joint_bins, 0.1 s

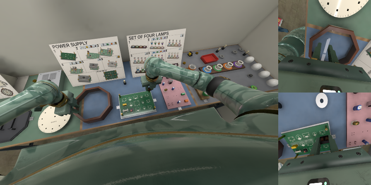R joints 43 32 -62 109 91 -122 104, 381 -141 97, 0 0 -100, 0 -100 0, 27. L joints 40 66 -63 123 91 -99 -6, 328 305 110, -1 1 -100, 100 1 -1, 23. Torso joints 423. Base. Camera 102 -13 627, 44 -9 -89, -21 -98 0

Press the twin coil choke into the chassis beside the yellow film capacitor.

132 113 122 119 126 126 136 37 128 128 128 128 128 128 128 53 128 128 128 128
